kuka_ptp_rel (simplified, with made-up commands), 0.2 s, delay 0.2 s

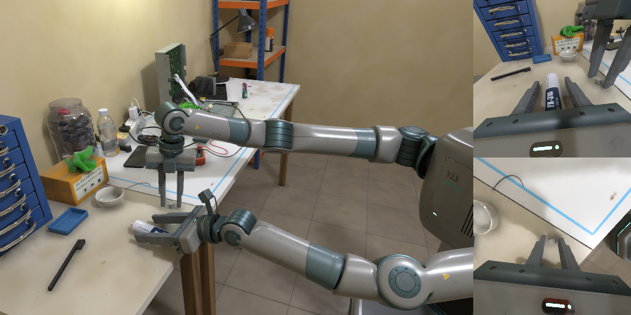R joints 93 28 -58 40 -117 107 -61, 805 -410 21, 8 -2 -100, -92 38 -8, 34. L joints 76 -18 -55 38 -134 28 4, 887 -320 23, 67 -68 -29, -71 -70 0, 66. Torso joints 368. Camera 956 366 586, -37 -80 -48, -91 42 1

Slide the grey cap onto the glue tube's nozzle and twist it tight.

R: PTP_REL {A1 0.00, A2 -0.06, A3 -0.02, A4 -0.09, A5 0.00, A6 -0.05, A7 -0.01}
L: PTP_REL {A1 0.01, A2 -0.04, A3 0.04, A4 -0.09, A5 0.03, A6 -0.02, A7 -0.09}
